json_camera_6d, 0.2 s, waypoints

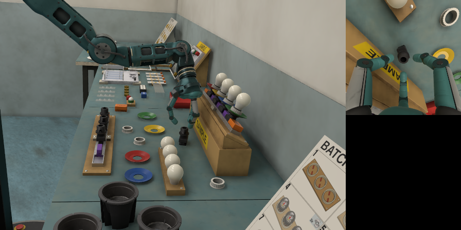R 44 22 1212, -7 94 34, -48 -33 81, 51, tips 0 -33 152, 29 17 152, -29 17 153. Base. Camera 1318, 7 -94 -34
{"arm": {"position": [0.044, 0.022, 1.212], "rotation": [-0.871, 0.104, -0.479, -0.485, -0.329, 0.810], "gripper": 0.051, "thumb": [0.000, -0.033, 0.152], "index": [0.029, 0.017, 0.152], "middle": [-0.029, 0.017, 0.153]}, "base": [0.000, 0.000, 0.000]}

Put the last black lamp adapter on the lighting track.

{"arm": {"position": [0.044, 0.025, 1.213], "rotation": [-0.874, 0.105, -0.475, -0.481, -0.334, 0.811], "gripper": 0.050, "thumb": [0.000, -0.032, 0.152], "index": [0.028, 0.016, 0.152], "middle": [-0.028, 0.016, 0.153]}, "base": [0.000, 0.000, 0.000]}
